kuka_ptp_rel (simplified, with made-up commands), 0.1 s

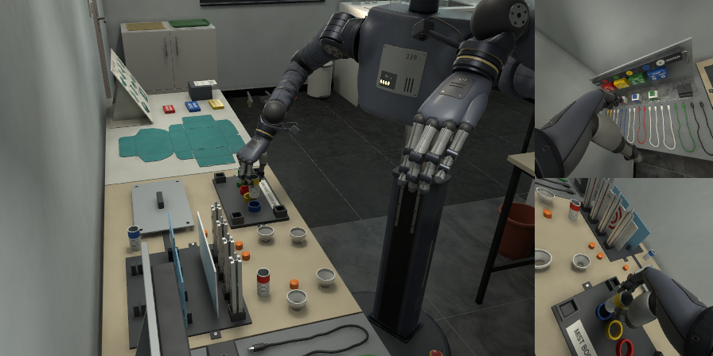R joints -48 51 9 131 19 -45 36, 310 -341 922, 1 1 -100, 100 2 1, 24, tips 15 28 123, 24 66 125, 6 67 124, -10 43 56, -22 42 51. L joints 99 58 -72 92 75 -84 33, 599 330 1325, 0 0 -100, -100 0 0, 96, tips 15 12 123, 21 -106 124, 4 -106 125, -13 -107 122, -28 -104 102. Torso joints 849. Base. Camera 1202 595 1638, -63 -62 -48, -70 71 1

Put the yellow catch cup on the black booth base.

R: PTP_REL {A1 -4.21, A2 0.44, A3 3.19, A4 -1.64, A5 1.78, A6 4.00, A7 -1.25}
R: GRIP(9.3)
